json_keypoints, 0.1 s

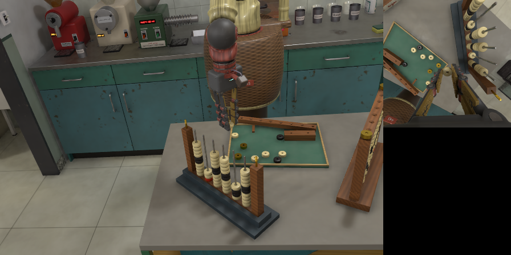R 648 -84 210, -1 1 -100, 58 -81 -1, 25. Base. Camera 1549 -79 781, -83 -12 -54, -6 99 -12
{"arm": {"points": [648.8, -85.2, 329.6, 634.8, -66.4, 209.9, 660.7, -102.5, 209.4]}, "base": [0.0, 0.0, 0.000]}

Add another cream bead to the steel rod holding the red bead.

{"arm": {"points": [682.2, -117.8, 361.9, 668.7, -102.1, 242.1, 693.2, -132.3, 241.7]}, "base": [0.1, -0.1, 0.000]}
